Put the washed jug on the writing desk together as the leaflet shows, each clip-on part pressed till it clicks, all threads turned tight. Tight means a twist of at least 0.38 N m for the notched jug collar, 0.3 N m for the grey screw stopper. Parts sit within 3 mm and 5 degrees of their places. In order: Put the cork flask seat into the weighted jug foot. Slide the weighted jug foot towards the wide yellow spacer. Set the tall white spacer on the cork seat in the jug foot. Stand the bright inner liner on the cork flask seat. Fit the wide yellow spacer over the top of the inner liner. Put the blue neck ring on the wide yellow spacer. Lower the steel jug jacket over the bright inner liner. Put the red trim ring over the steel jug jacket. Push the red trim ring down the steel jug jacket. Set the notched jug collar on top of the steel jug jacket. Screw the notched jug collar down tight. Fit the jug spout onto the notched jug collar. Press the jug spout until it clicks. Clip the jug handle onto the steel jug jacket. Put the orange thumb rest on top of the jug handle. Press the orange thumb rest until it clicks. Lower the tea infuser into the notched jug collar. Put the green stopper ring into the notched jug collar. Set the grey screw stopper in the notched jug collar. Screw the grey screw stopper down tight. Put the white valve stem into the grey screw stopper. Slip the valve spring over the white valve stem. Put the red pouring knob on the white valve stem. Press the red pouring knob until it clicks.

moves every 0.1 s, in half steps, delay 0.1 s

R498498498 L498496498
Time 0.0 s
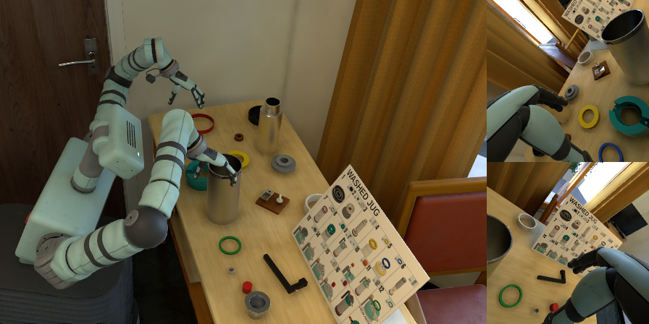C542 R504748507500600500600500492081t513490603i518589604m503590605e468720436 L477755599500600500400500508081t513510603i518411604m503410605e415761640

hold
R494500501504500501500
R491504506509500506500e505506497
R485508509512498510500e505506495
R480512514517500515500e506510491
R475514519524500520500e508514488
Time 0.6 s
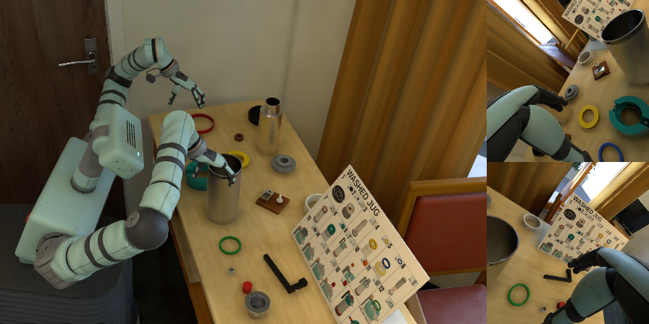C542 R502750509496600505600505493081t513490603i518589604m503590605e468720435 L477755599500600500400500508081t513510603i518411604m503410605e415760640

R468514525531502524500e509516486
R459514531537504531500e511518484
R450510535540506539500e510520480
R444500536546510546500e510522478
R438490539549514553500e509522474
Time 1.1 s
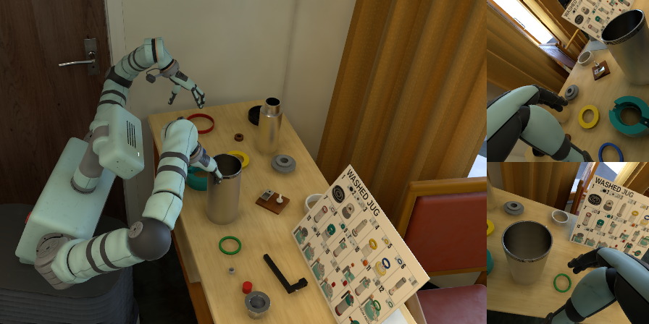C542 R491754518471589535594533495081t513490603i518589604m503590605e470724431 L477755599500600500400500508081t513510603i518411604m503410605e415761640

R436474537553518563500e511526471
R436456535557522572500e510530467
R445436529559528582500e509534464
R459414520559532590500e507534462
R477396507559534600500e502534459
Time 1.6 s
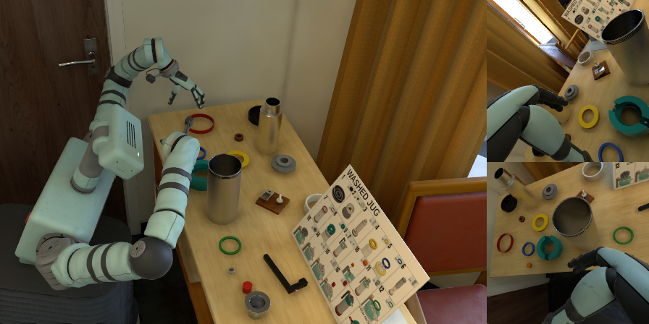C542 R474744530443530577557582510081t513490603i518589604m503590605e472730423 L477755599500600500400500508081t513510603i518411604m503410605e415761640

R500384492558536609500e499536455
R530380476558538615500e497538454
R558386456555540622500e493536453
R584402438554538628500e491538453
R603422422554538630500
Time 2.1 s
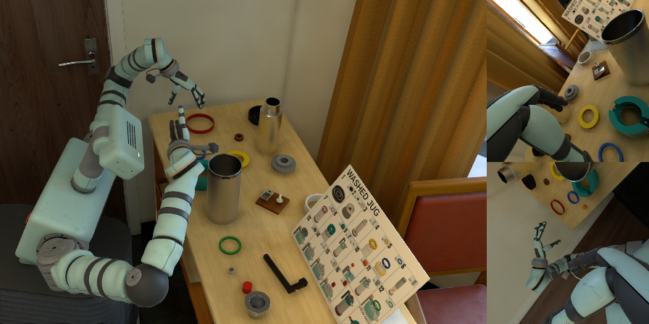C542 R480711527494444583472581552081t513490603i518589604m503590605e470738411 L477755599500600500400500508081t513510603i518411604m503410605e415761640

R616450405553538632500
R619480393553536630500
R616510385552538626500e477532456
R602538380549540623500e476528462
R580560378546540617500e473522465
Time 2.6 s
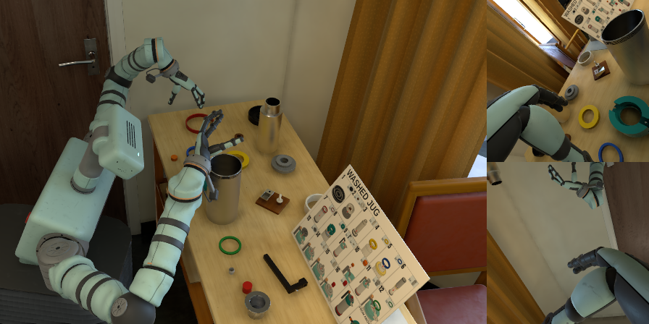C542 R515702500585467541453485587081t513490603i518589604m503590605e464745398 L477755599500600500400500508081t513510603i518411604m503410605e415761640

R555574379545542611500e466518462
R530584384539542604500e467514468
R503586393531540596500e467514470
R480582402526538589500e466508474
R462574412520534582500e464506474
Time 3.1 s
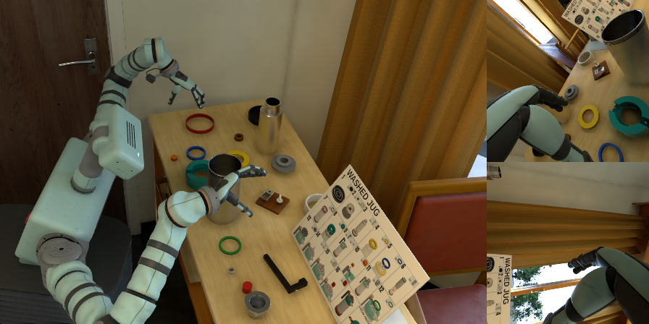C542 R527728465579561508538441571081t513490603i518589604m503590605e453750387 L477755599500600500400500508081t513510603i518411604m503410605e415761640

R450566422515530573500e467506478
R441554430511528565500e470504482
R439544439505524558500e473498487
R439534449502520549500e478498490
R443526458500516541500e482502491
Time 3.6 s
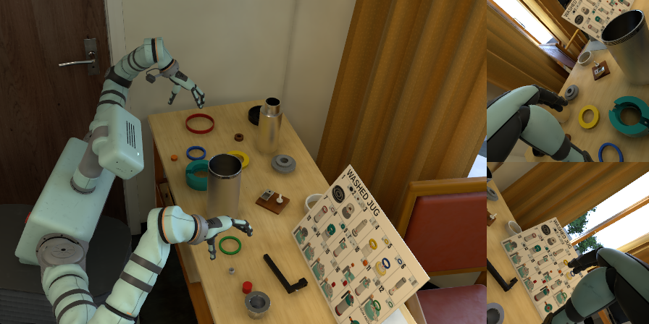C542 R512746445530595502582473550081t513490603i518589604m503590605e443751381 L477755599500600500400500508081t513510603i518411604m503410605e415761640

R448520464501512535500e484502493
R455512468500510529500e486504493
R463506477498506523500e493500497
R472504483497504517500e495502497
R481502487498504511500
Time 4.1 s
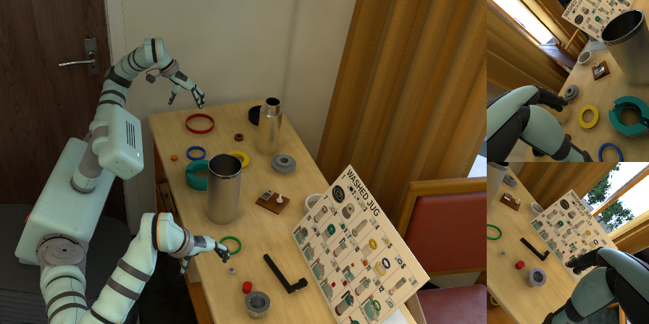C542 R499751437503600501591497542081t513490603i518589604m503590605e439751379 L477755599500600500400500508081t513510603i518411604m503410605e415761640

hold
hold
hold
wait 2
R496494499
hold
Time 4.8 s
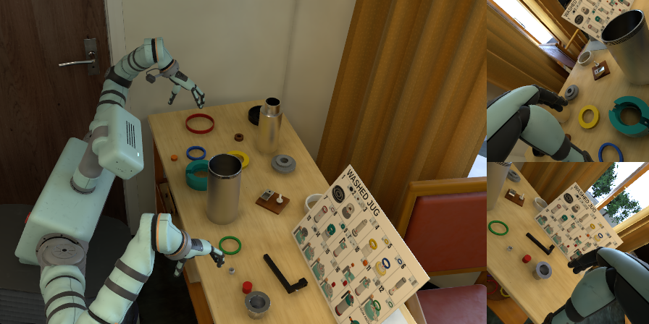C542 R497752436500600500591500540081t513490603i518589604m503590605e438751379 L477755599500600500400500508081t513510603i518411604m503410605e415761640

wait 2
Lt500501500i500499500
Lt500505498i500494497m500497498
Lt498512493i500486492m500490494
Lt499516490i500481488m500486492
Lt500515488i500484488m500486490
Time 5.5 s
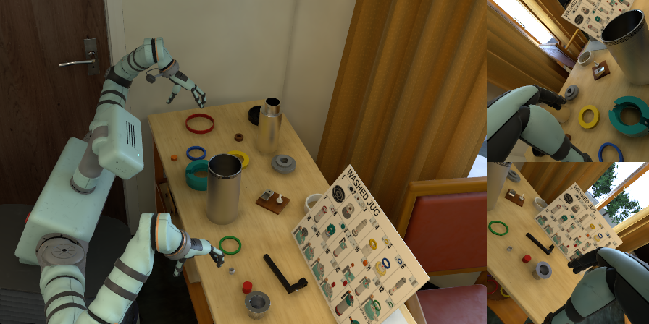C542 R497751436500600500591500540081t513490603i518589604m503590605e438750379 L477755599500600500400500508081t512518599i518404601m503404602e415761640

Li500489491m500490493
Lt500505495i500494494m500492494
Lt501502497i500497496m500495496
Lt501501499
L498500502500502500500i500500499
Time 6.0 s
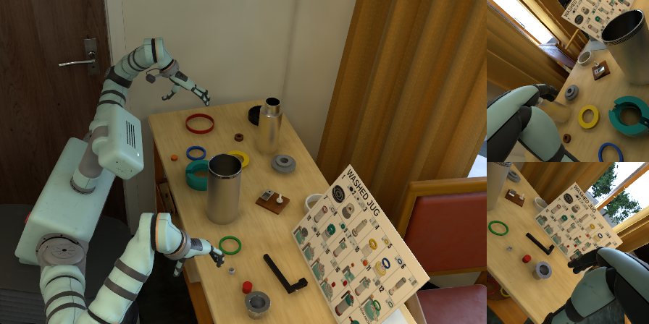C542 R497751436500600500591500540081t513490603i518589604m503590605e438750379 L477755599500600500400500508081t513531589i518390590m503390591e415761640

L500506508500508500500
L502518518500516500500
L504532532500524500500
L508544541500530498500
L511552547500534498500
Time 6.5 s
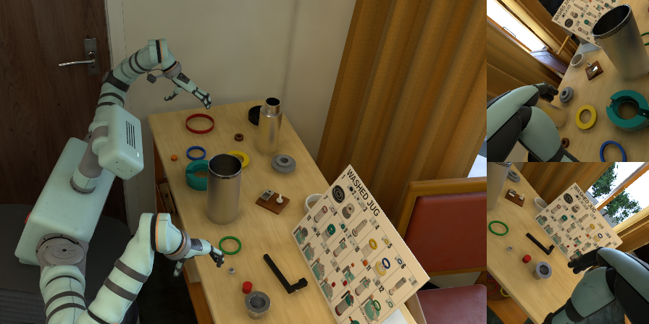C542 R497751436500600500591500540081t513490603i518589604m503590605e438750379 L478761605500600500403500523081t513531589i518390589m503389591e412766640

L516560548502536500500
L522566547502536500500
L527572544500534500500
L535580540500532500500
L541584531502528500500e526548497
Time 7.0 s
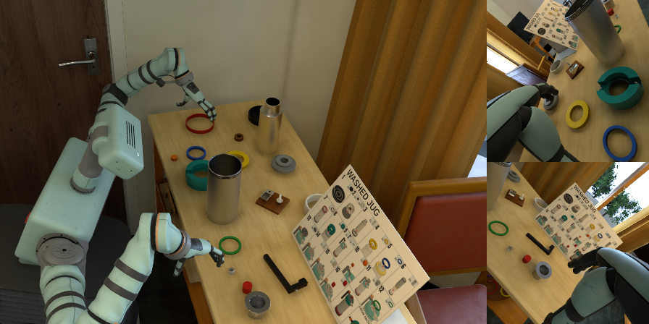C542 R497751436500600500591500540081t513490603i518589604m503590605e438750379 L485780617500600499416500554081t513531589i518390589m503389591e410780641

L546584517502522500500e534546495
L551580500502516498500
L555576481502510498500
L555568460
L551556441502498498500
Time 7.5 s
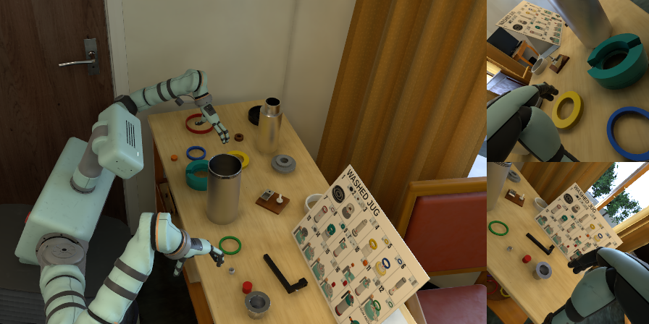C542 R497751436500600500591500540081t513490603i518589604m503590605e438750379 L501806617499600499426500567081t513531589i518390589m503389591e420793639

L542542424502492498500
L526528417500488498500e531512494
L507514423500486498500
L488504439500486498500
L476498460500488498500
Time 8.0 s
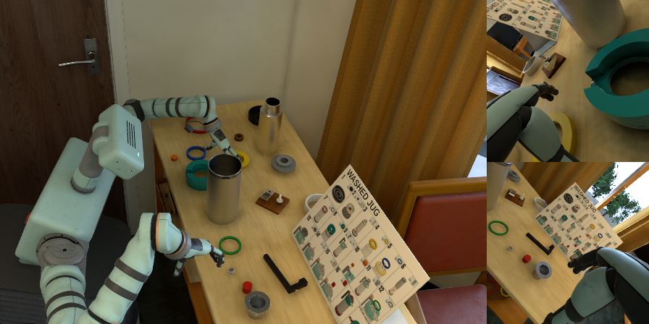C542 R497751436500600500591500540081t513490603i518589604m503590605e438750379 L507814599499600501420499560081t513531589i518390589m503389591e426795638

L472496483498490498500
L477496496498492500500
hold
L496498501500500500500
hold
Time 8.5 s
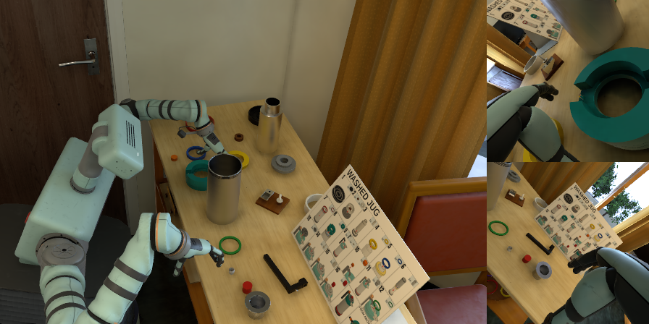C542 R497751436500600500591500540081t513490603i518589604m503590605e438750379 L503814595500600500416500554081t513531589i518390589m503389591e422795639

L498496498
R494490499 L498490498e504488501
R492476500e495480503 L496474499500500498500e493450507
R490458500500500498500e491460504 L496458501e486414511
R490444500e487446505 L496446501500500498500e487398509
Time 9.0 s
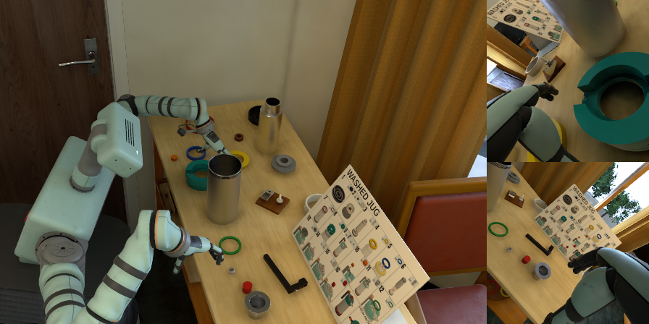C542 R496748436500600500591500540081t513490603i518589604m503590605e437748379 L503810595501600500416501555081t513531589i518390589m503389591e421791639

R494442501e487440507 L494440499e491396506
R500452500e491448506 L496450499e496410503
R504458499e493452505 L502458500e498418502
R504464499e491454504 L502462500e500418500
R504472497e488456502 L500470500e500422500
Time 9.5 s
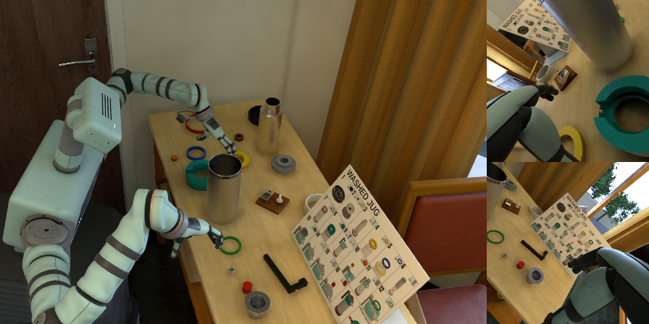C542 R496734436501600500591499541081t513490603i518589604m503590605e433733381 L502797595501600500416501555081t513531589i518390589m503389591e418765641

R504484497500500500500e490466502 L498484500500500502500e502434500
R502498500 L498498500e504464499
hold
R502498500500500500500
hold
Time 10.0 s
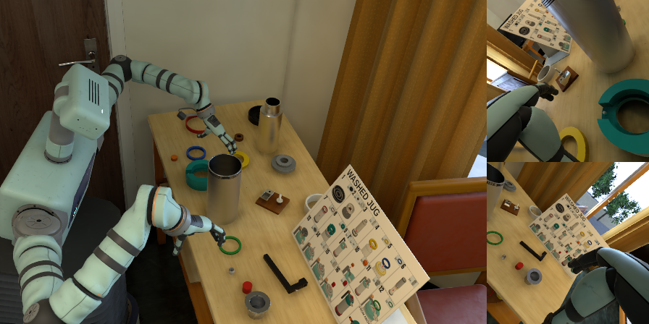C542 R497732436500600500591500541081t513490603i518589604m503590605e431726381 L503795595500600500416500555081t513531589i518390589m503389591e418752641

hold
B502499503
B511498512
B524496525
B536493538
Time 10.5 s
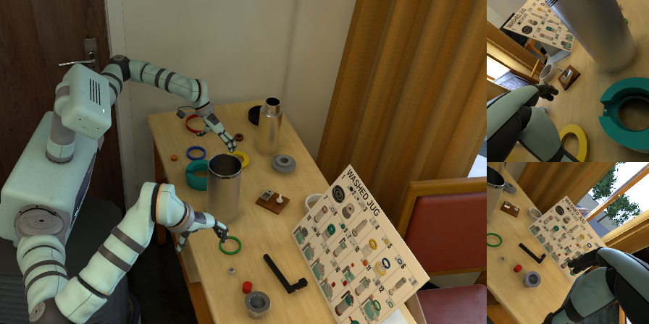C542 R500731438501600500590499543081t513490603i518589604m503590605e435726381 L502794597501600500415501553081t513531589i518390589m503389591e418752641

B546492549
B553491557
B557491561
B556491561
B553492558
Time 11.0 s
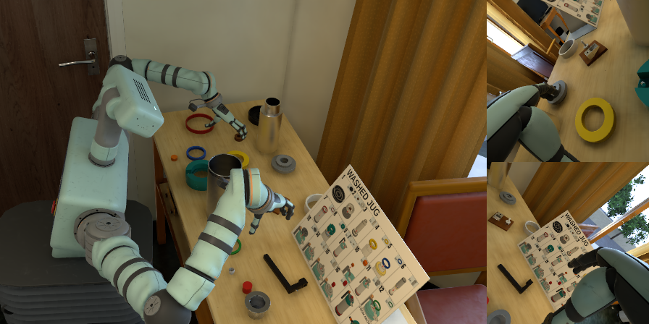C542 R542732459500600500580500560081t513490603i518589604m503590605e484726389 L511795615500600500406500534081t513531589i518390589m503389591e418752641

B548492552
B539493543
B528495530
B515498516
hold
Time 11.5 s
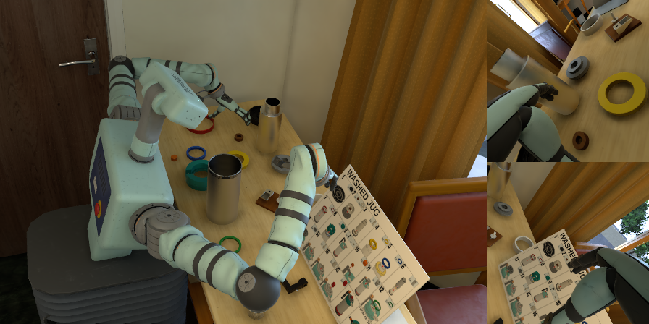C542 R569732482500600500569500573081t513490603i518589604m503590605e527726405 L513795631500600500402500518081t513531589i518390589m503389591e416752641

hold
L493494497
hold
hold
hold
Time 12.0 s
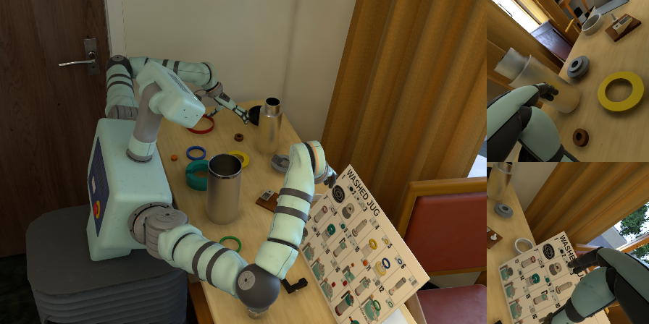C542 R568732482500600500569500573081t513490603i518589604m503590605e529726406 L512794631500600500402500518081t513531589i518390589m503389591e416752641

hold
hold
hold
hold
R502500489500502500500 L500496502
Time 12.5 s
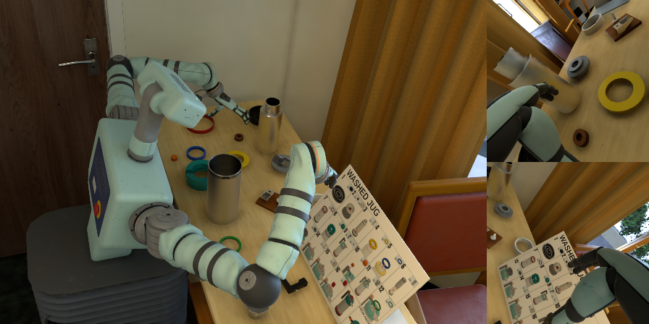C542 R568732482500600500569500573081t513490603i518589604m503590605e529726406 L512794631500600500402500518081t513531589i518390589m503389591e416752641

R505500476500506500500 L502496510500502500500
R509500455500508500500 L507496527500506500500
R516502436500508500500 L513496546500510500500
R520506418500506500500 L524496567502514500500
R525508409500502500500 L535496581502514500500
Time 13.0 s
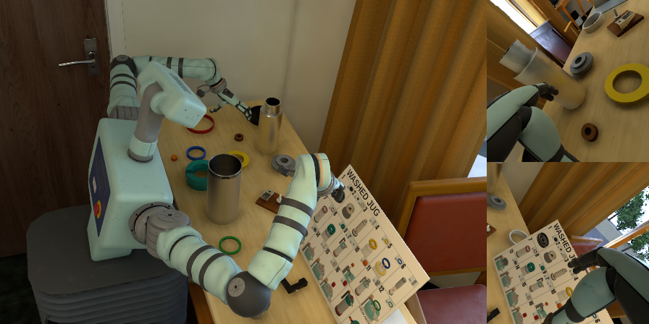C542 R572733471500600500573500569081t513490603i518589604m503590605e524726401 L515794640500600499403500524081t513531589i518390589m503389591e419752641

R524506414500496500500 L540498586500510500500
R520504425500492500500 L545502585500508500500
R513502444498492500500 L554506577502506500500
R509500464498494500500 L563510569
R504498481 L572514553504496499500
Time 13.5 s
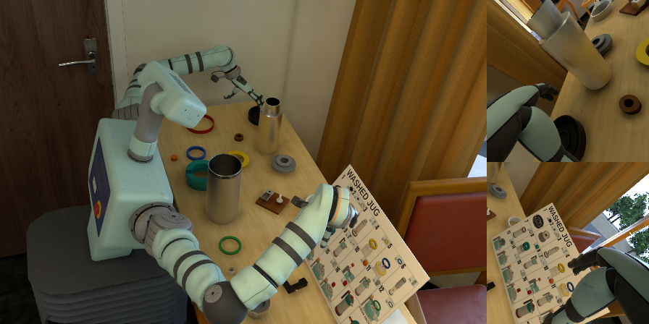C542 R578735451500600500569500572081t513490603i518589604m503590605e512725394 L530796665500600499405500532081t513531589i518390589m503389591e444762643

L577518538504490499500
L567526527502488500500
R496498499 L549534523502488500500
L531546520504486499500
L517554515504486499500
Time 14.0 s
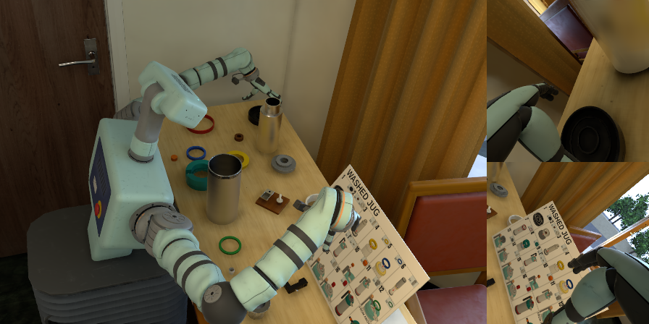C542 R578735450500600500569500573081t513490603i518589604m503590605e511725394 L545804673500600499403500524081t513531589i518390589m503389591e464765638

L506548509502490500500
L500534502
L498518498
hold
hold
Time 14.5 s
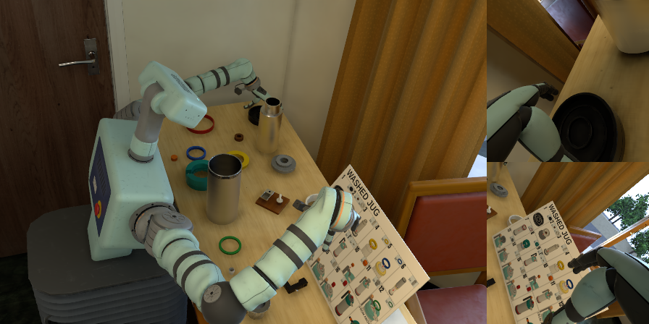C542 R578735450500600500569500572081t513490603i518589604m503590605e511725393 L547814674500600500402500519081t513531589i518390589m503389591e468770636

L498496498500498500500
hold
hold
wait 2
L495494497
L495492497
